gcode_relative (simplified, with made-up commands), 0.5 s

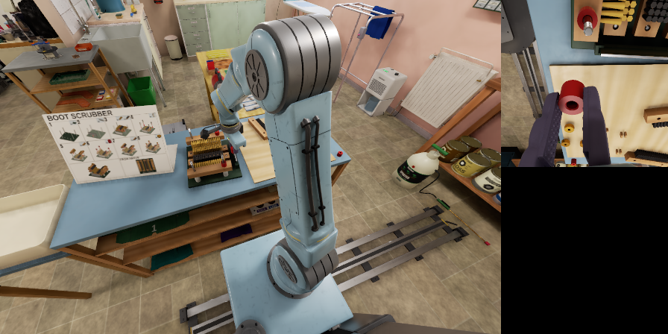R 490 71 187, 0 0 -100, 98 20 0, 21. Base. Head -19 52. Camera 11 160 665, 59 -20 -78, -32 -95 0

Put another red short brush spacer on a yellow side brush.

G91 G1 X15.7 Y112.9 Z30.3 A-0.1 B0.1 C-0.6 S0.4
